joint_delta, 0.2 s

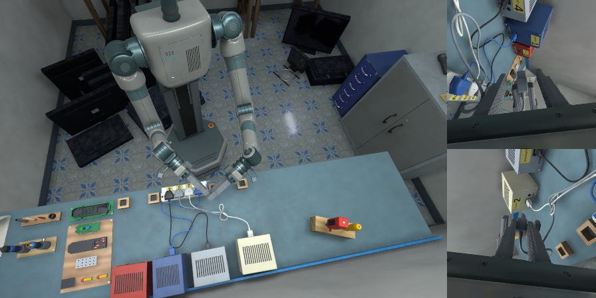R joints 6 1 -1 127 23 -69 -89, 636 -148 199, 85 37 -39, -46 14 -88, 21. L joints 30 3 -25 88 -110 62 64, 660 -134 190, 23 -93 -29, 48 -15 87, 60. Torso joints 823. Base. Camera 860 -199 1150, -36 21 -91, 45 89 3

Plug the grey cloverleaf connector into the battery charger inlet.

R499500500500501500500479 L494521509527512512510500 B500500500
